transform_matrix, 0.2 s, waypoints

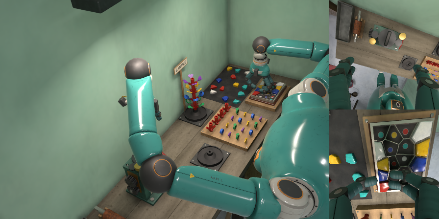R 251 -549 47, 1 1 -100, -96 28 -1, 22, tips 0 -22 130, 12 19 130, -12 16 131. L 501 79 308, 0 0 -100, 0 -100 0, 126, tips 0 75 145, 12 -74 147, -12 -74 147. Base. Camera 78 821 1080, 34 -70 -63, -93 -34 -13
right matrix: -0.276 -0.961 0.008 0.251 -0.961 0.277 0.005 -0.549 -0.007 -0.007 -1.000 0.047; gripper: 0.022; thumb: 0.000 -0.022 0.130; index: 0.012 0.019 0.130; middle: -0.012 0.016 0.131
left matrix: 1.000 0.004 -0.002 0.501 0.004 -1.000 -0.001 0.079 -0.002 0.001 -1.000 0.308; gripper: 0.126; thumb: 0.000 0.075 0.145; index: 0.012 -0.074 0.147; middle: -0.012 -0.074 0.147
base: 0.000 0.000 0.000

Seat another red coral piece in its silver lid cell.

right matrix: -0.288 -0.958 0.007 0.251 -0.958 0.288 0.005 -0.549 -0.007 -0.005 -1.000 0.047; gripper: 0.023; thumb: 0.000 -0.021 0.130; index: 0.012 0.020 0.130; middle: -0.012 0.019 0.131
left matrix: 1.000 0.002 0.000 0.501 0.002 -1.000 -0.001 0.078 0.000 0.001 -1.000 0.308
